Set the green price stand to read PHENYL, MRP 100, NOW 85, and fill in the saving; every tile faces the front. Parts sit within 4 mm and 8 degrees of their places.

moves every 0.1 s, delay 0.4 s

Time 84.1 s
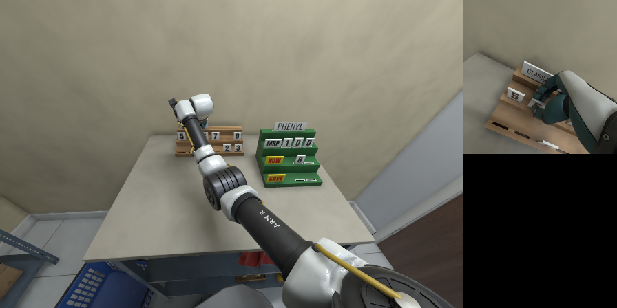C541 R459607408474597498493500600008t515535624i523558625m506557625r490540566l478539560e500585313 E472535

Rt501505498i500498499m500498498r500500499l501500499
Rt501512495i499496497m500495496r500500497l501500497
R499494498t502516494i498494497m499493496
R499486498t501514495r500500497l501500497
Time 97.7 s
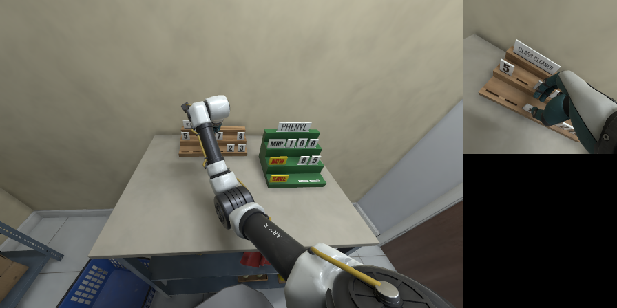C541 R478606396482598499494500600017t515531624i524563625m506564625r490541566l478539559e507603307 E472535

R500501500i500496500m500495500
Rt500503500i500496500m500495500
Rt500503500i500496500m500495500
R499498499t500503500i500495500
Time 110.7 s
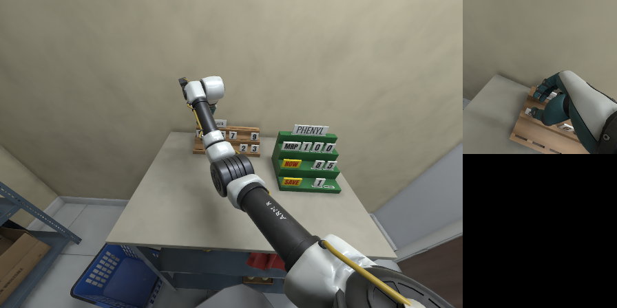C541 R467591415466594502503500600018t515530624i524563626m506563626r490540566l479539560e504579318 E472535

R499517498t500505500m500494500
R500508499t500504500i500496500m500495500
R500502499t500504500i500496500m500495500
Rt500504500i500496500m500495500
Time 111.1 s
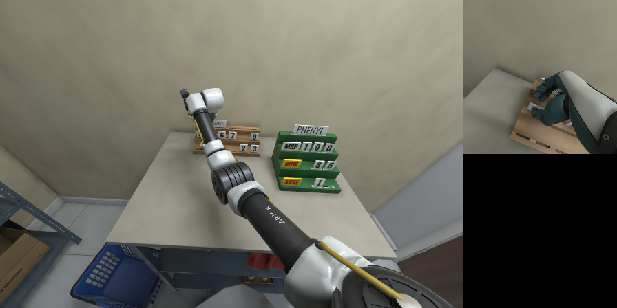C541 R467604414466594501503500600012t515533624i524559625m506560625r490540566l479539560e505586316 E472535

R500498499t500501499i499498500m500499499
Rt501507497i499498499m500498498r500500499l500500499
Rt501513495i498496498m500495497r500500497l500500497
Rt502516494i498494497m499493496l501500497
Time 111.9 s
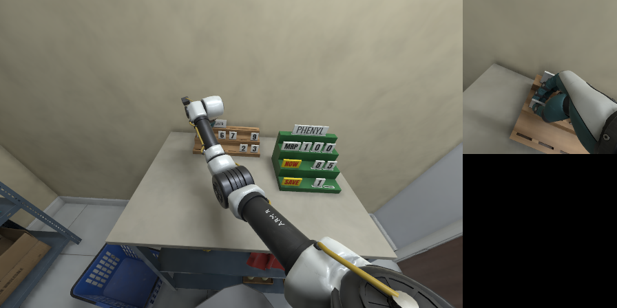C541 R467607415466594501503500600000t515539624i523554625m507554625r490540564l479539558e505587315 E472535

R519481482500495500500r500501497l500500498
R529481473501492500500
R538481466501489500500
R544480460501487500500r500501498l500501498
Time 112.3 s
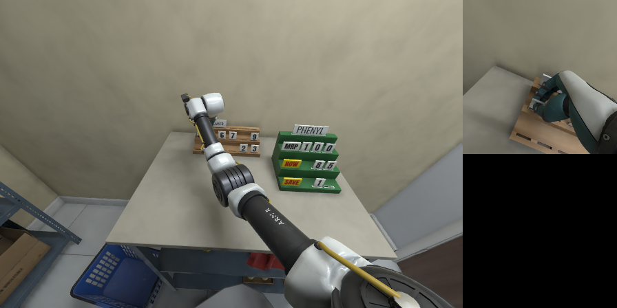C541 R468603414466594501502500600000t515539624i523554625m506553625r490540561l479540555e506586316 E472535

R548481457501487500500
R549482456501486501500
R550482456501486501500r499501499l500501499
R550482457500486500500
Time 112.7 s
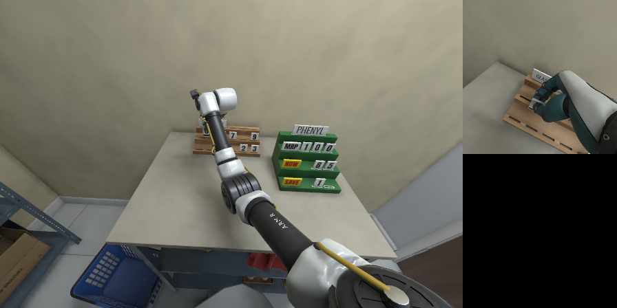C541 R480595403465594499491498600000t515539624i523554625m507553625r490541558l479540553e517598315 E472535

R545484460500487500500
R539486464500489500500
R530489471500491501500
R521491478500493501500
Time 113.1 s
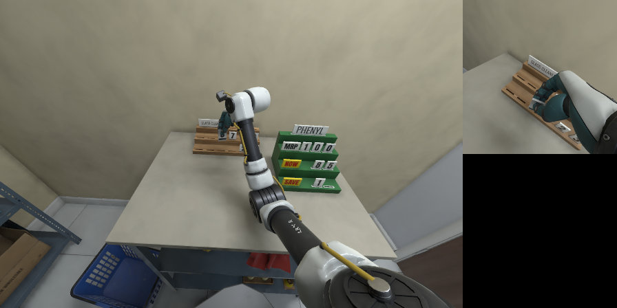C541 R500589386465594495473495596000t515539624i523554625m507553625r490542556l478541551e544605314 E472535

R512494486499496501500
hold
hold
R499498500
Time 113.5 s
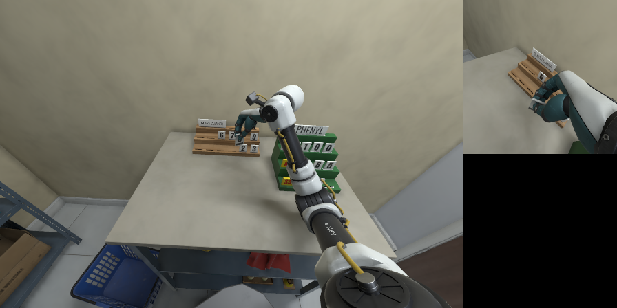C541 R514584373467594491460494591000t515539624i523554625m507553625r490542556l478542551e575598309 E472535

hold
hold
B500500493
B500500480
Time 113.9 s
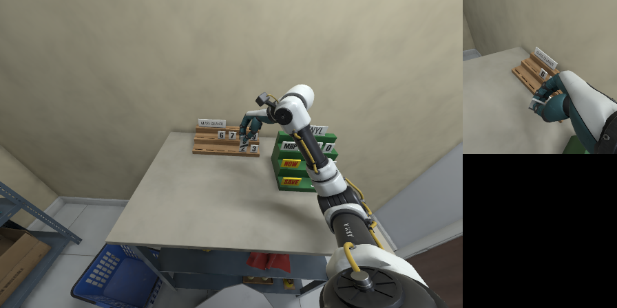C541 R516584371466594489458495590000t515539624i523554625m507553625r490542556l478542551e580595308 E472535

B500500465
B500500452
B501500441
B501500433
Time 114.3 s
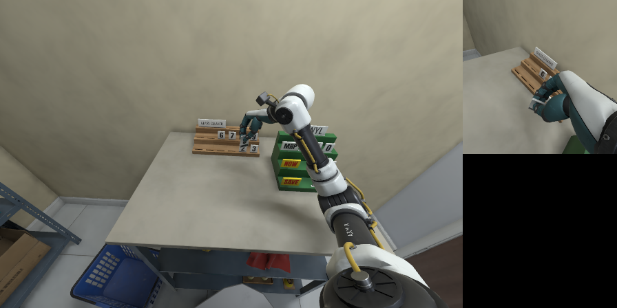C541 R517584371466594489458495590000t515539624i523554625m507553625r490542556l478542551e581595307 E472535

Rt501513496m499492496r500501500 B501501428
B500501426
B500500427
B500500431
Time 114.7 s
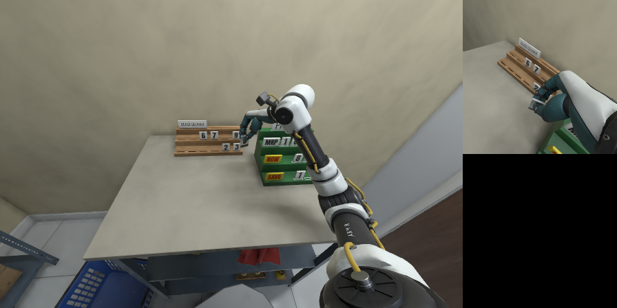C541 R517584371466594489458495590000t515539624i523554625m507553625r490542556l478542551e583595306 E472535

B501500438
B501500446
B500500459
B500500472
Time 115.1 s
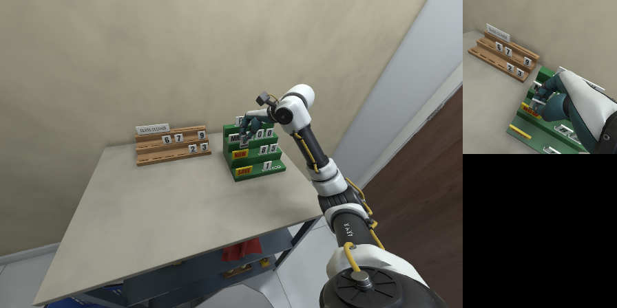C541 R516583371466594490458495590000t515539624i523554625m506553625r490543556l478542551e583595306 E472535

B500500488
hold
hold
hold
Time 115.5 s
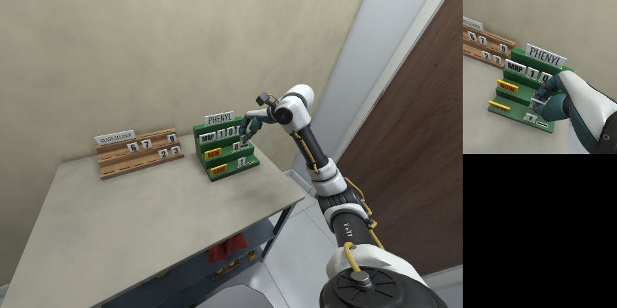C541 R516584371466593489458495590000t515539624i523554625m506553625r490543556l478542551e581595307 E472535

Rt501513495i500495498
hold
hold
R501493501
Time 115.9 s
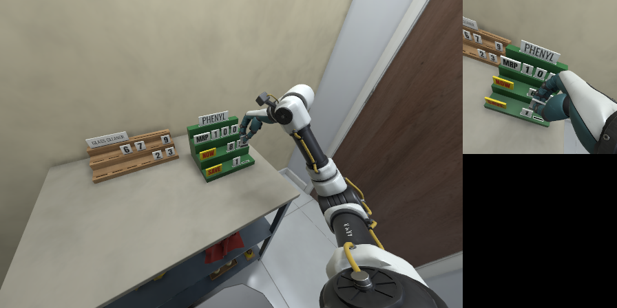C541 R516584371466594489458495590000t515539624i523554625m506553625r490543556l478542551e580595308 E472535

R503490504500499500500
R506498510500497500500
R508513513501496500500
R510530515501496500500
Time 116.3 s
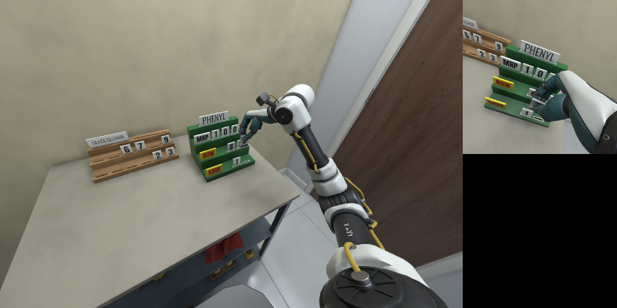C541 R517583371466594489458495590000t515539624i524554625m507553625r490543556l478542551e580595308 E472535

R509541513501497500500
R506545509500498501500
R503542505500498500500
R501532501500499500500
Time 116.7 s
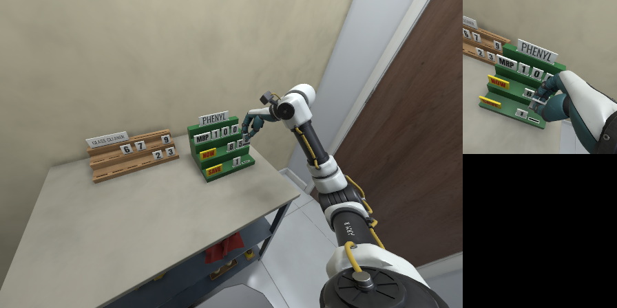C541 R520588376467594488453495588000t515539624i524554625m507553625r490543556l478542551e582595307 E472535

R500522500
R500510499
hold
hold
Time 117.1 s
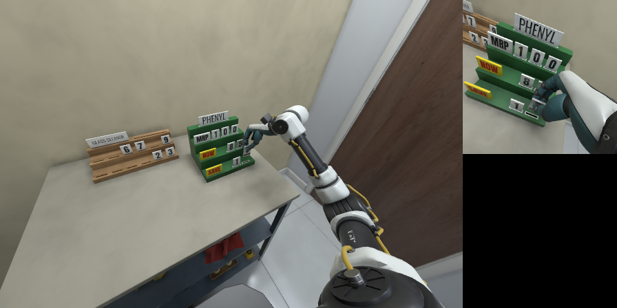C541 R522605379467593487451495587000t515539624i524554625m507553625r490543556l478542551e584600302 E472535

hold
R499500499
R499502499500499499500
R498504498
R498504498500499499500
R499504498
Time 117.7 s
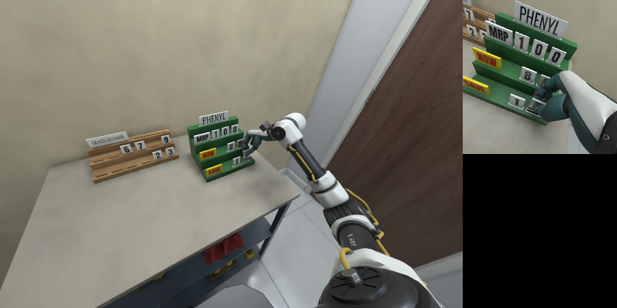C541 R522608379467593487451494587000t515539624i524554625m507553625r490543556l478542551e584601301 E472535

R500504499
R500504499
R499505499
R499504499
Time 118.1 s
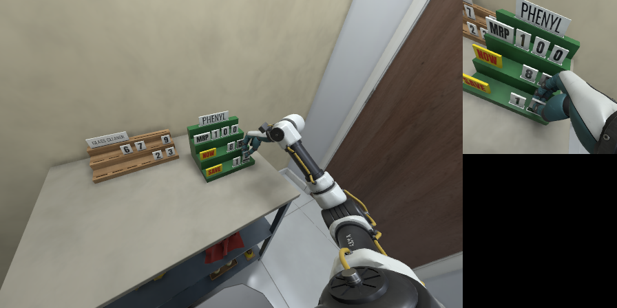C541 R522610379468594487450495586000t515539624i524554625m507553625r490543556l478542551e583602300 E472535

R499504498
R500504498
R500503499
hold
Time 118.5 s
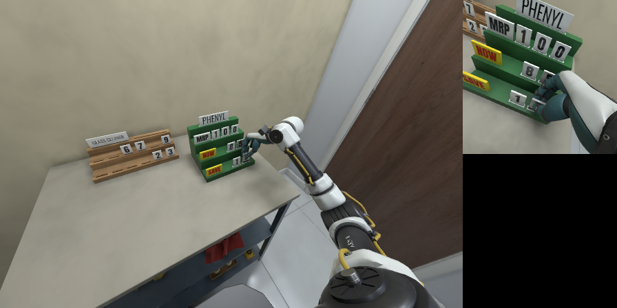C541 R522613379468594487450495586000t515539624i524554625m507553625r490543556l478542551e583603300 E472535

hold
Rt501510496i499495498m499493496
Rt500504499i499498500m500497499
R500499498t500499500i500501500m500501500
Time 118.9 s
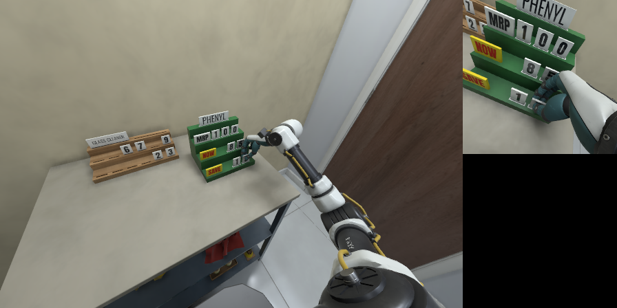C541 R522615379468594487450495586000t515539624i524554625m507553625r490543556l478542551e583604299 E472535

Rt500498500i500503500m500503500
Rt500496500i500505500m500504500
hold
Rt500498500m500504500r500499502l500499501
Rt500499500l500499503
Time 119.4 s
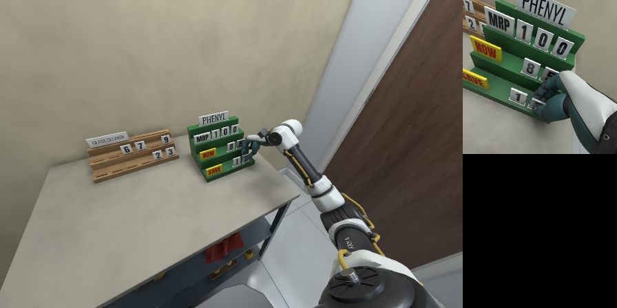C541 R522615379468594487450495586002t516538624i524555625m507554625r490543556l478542551e583604299 E472535

Ri500501500r500498506l501498506
R500498498r500500504
R500497497t500496500i500504500m500504500r500500504
R500488497r500500502l500500502
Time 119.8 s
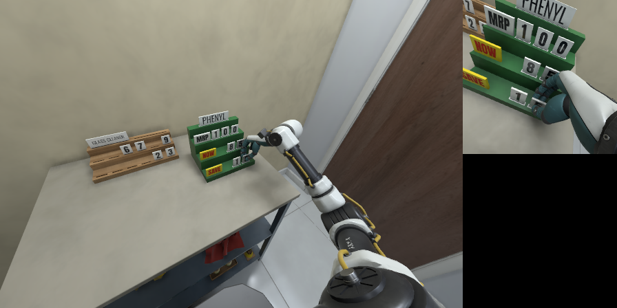C541 R522615379468594487450495586010t515535624i524559625m507559625r490542557l478541551e583604299 E472535

R500478497r500500502l500500502
R502472495r500500502
R504470492l500500502
R507465487r500499501
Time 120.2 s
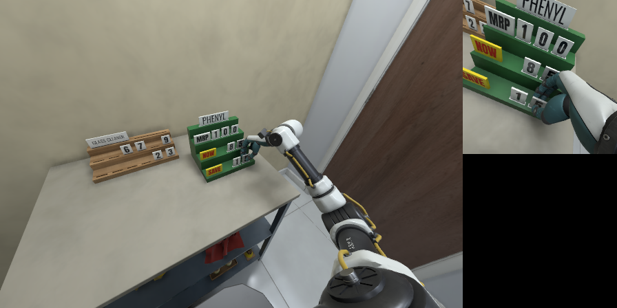C541 R522614379468594487450495586014t515532624i524562625m507562625r490541562l479539557e584603299 E472535

R509460483r500499501
R508462482r500499501
R506469485
R503481491
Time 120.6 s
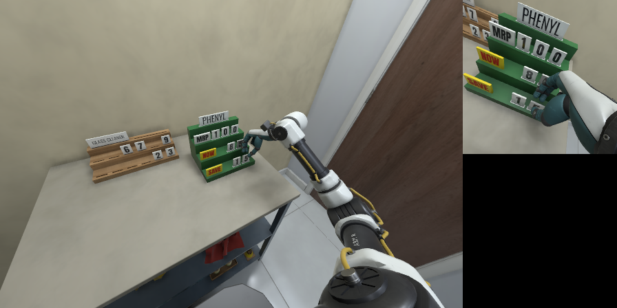C541 R523604377468594487450495587018t515531624i524563625m507563625r490541565l478539559e590595300 E472535

hold
hold
hold
hold
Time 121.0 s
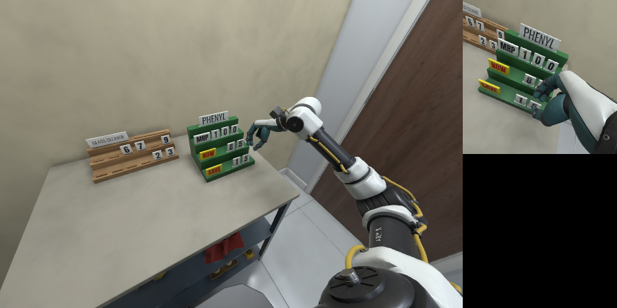C541 R526591371468594487450495587018t515531624i524563625m507563625r490540566l478539560e600580298 E472535

hold
hold
hold
hold
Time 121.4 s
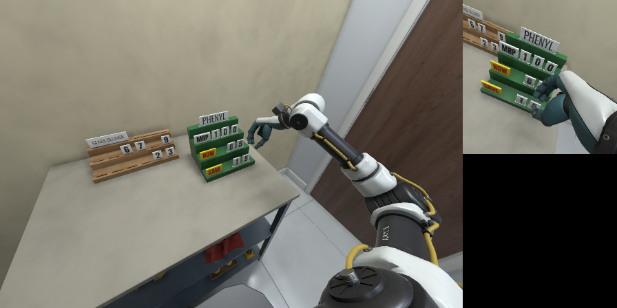C541 R527590370468594487450495586018t515531624i524563625m507563625r490540566l478539560e601579298 E472535

hold
hold
hold
hold
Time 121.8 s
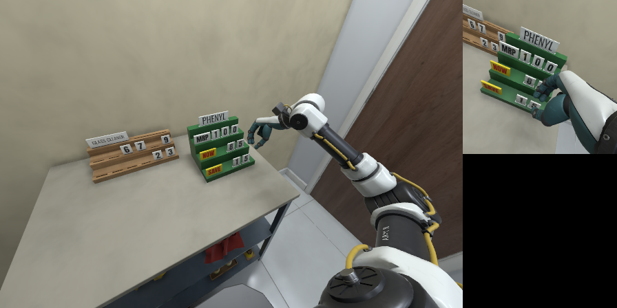C541 R527590370468594487450495586018t515531624i524563625m507563625r490540566l478539560e601579298 E472535

hold
hold
hold
hold
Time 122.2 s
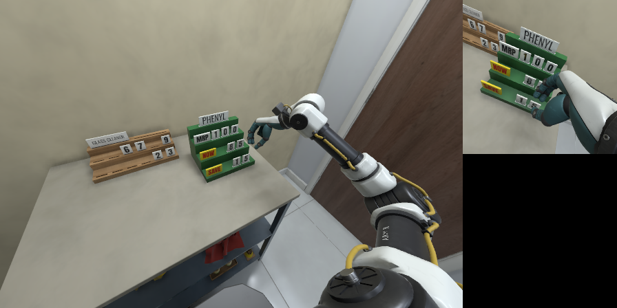C541 R527590370468594487450495586018t515531624i524563625m507563625r490540566l478539560e601579298 E472535

done
